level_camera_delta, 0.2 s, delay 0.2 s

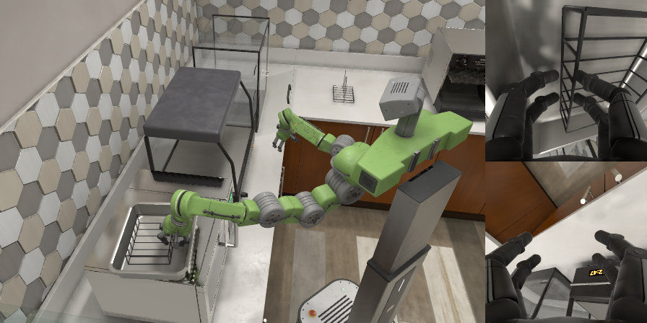R 226 1284 1667, 3 92 39, -69 30 -66, 84, tips 18 -53 147, 18 47 147, -18 47 147, -18 -47 147. L -246 1075 844, -30 93 21, -95 -29 -4, 19, tips 19 17 146, 18 -17 146, -18 -17 146, -18 17 146. Camera 2323, 0 65 76, 100 0 0

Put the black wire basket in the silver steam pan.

R480514520533483500472t500514500i500486500m500486500r500514500 L497448493495499501532t500513500i500482500m500487500r500514501
